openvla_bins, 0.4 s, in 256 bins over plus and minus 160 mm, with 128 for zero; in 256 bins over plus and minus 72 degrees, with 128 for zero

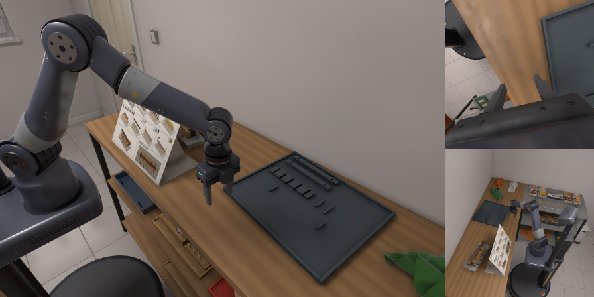R -10 131 722, 1 82 57, 81 -33 48, 60. Base. Camera 649, 0 -82 -57

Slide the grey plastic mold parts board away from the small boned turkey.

120 127 129 128 128 128 139 128 128 128
